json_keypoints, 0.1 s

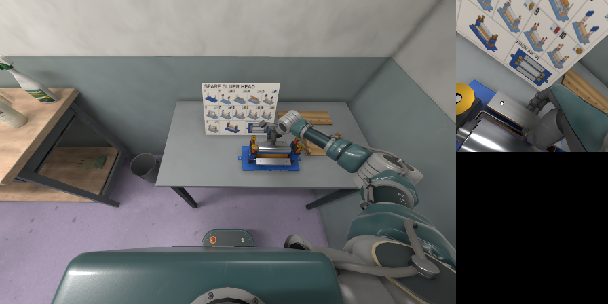R 573 -233 77, -28 2 -96, 96 -4 -28, 28, tips 14 23 124, 23 66 125, 6 67 125, -10 43 56, -22 42 51. Base. Head 0 60. Camera 120 -4 754, 50 0 -86, 0 -100 0
{"arm": {"points": [606.9, -235.3, 192.1, 550.4, -232.0, 83.6, 596.5, -233.7, 70.2], "thumb": [14.1, 23.2, 124.5], "index": [23.0, 66.0, 125.3], "middle": [6.0, 66.7, 124.8], "ring": [-10.0, 43.2, 55.6], "little": [-22.2, 42.1, 50.8]}, "base": [0.0, 0.0, 0.000], "head": [-0.001, 1.040]}

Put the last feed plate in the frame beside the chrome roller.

{"arm": {"points": [606.5, -235.2, 190.7, 557.5, -232.2, 80.0, 589.3, -233.4, 70.8], "thumb": [16.1, 40.2, 119.5], "index": [22.5, 57.5, 122.9], "middle": [6.0, 59.6, 122.3], "ring": [-10.1, 43.3, 55.5], "little": [-21.8, 42.2, 50.9]}, "base": [0.1, -0.1, 0.000]}
